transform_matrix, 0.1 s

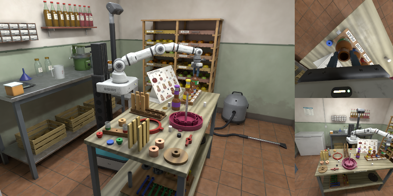R 730 330 194, 0 0 -100, 75 -66 0, 37. Base. Camera 896 -1569 647, -31 88 -35, 94 34 0
matrix: 0.657 0.754 -0.003 0.730 0.754 -0.657 0.000 0.330 -0.002 -0.002 -1.000 0.194; gripper: 0.037
base: 0.000 0.000 0.000

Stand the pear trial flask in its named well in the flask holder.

matrix: 0.656 0.755 -0.003 0.730 0.755 -0.656 0.000 0.330 -0.002 -0.003 -1.000 0.187; gripper: 0.030
base: 0.000 0.000 0.001
